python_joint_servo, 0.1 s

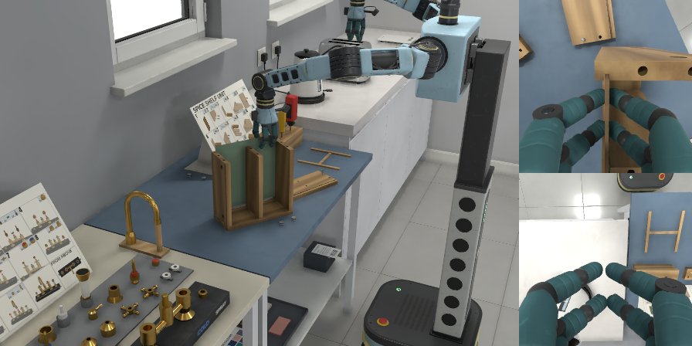R joints 97 62 -76 95 -85 110 125, 475 -330 1270, 0 0 -100, 1 100 0, 2, tips 19 -10 129, 19 8 127, -19 9 128, -19 -6 128. L joints 102 54 -124 74 -76 69 159, 538 392 1058, 0 0 -100, -81 59 0, 0, tips 19 7 130, 19 -5 130, -19 -5 130, -19 7 130. Torso joints 872. Base. Camera -304 2128 1869, 40 -81 -43, -90 -44 0
right.servo_j([1.696, 1.090, -1.326, 1.661, -1.478, 1.918, 2.176])
right.gripper.move(0.002)
right.move_thumb(0.019, -0.010, 0.129)
right.move_index(0.019, 0.008, 0.127)
right.move_middle(-0.019, 0.009, 0.128)
right.move_ring(-0.019, -0.006, 0.128)
left.servo_j([1.777, 0.934, -2.162, 1.288, -1.319, 1.201, 2.782])
left.gripper.move(0.000)
left.move_thumb(0.019, 0.007, 0.130)
left.move_index(0.019, -0.005, 0.130)
left.move_middle(-0.019, -0.005, 0.130)
left.move_ring(-0.019, 0.007, 0.130)
torso.move(0.872)
base.move(0.000, 0.000, 0.000)

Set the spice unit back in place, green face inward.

right.servo_j([1.696, 1.091, -1.326, 1.663, -1.477, 1.918, 2.176])
right.gripper.move(0.000)
right.move_thumb(0.019, 0.015, 0.114)
right.move_index(0.019, -0.025, 0.102)
right.move_middle(-0.019, -0.024, 0.102)
right.move_ring(-0.019, 0.027, 0.101)
left.servo_j([1.762, 0.935, -2.164, 1.290, -1.328, 1.179, 2.786])
left.move_thumb(0.019, -0.018, 0.114)
left.move_index(0.018, 0.027, 0.108)
left.move_middle(-0.019, 0.030, 0.104)
left.move_ring(-0.019, -0.034, 0.087)
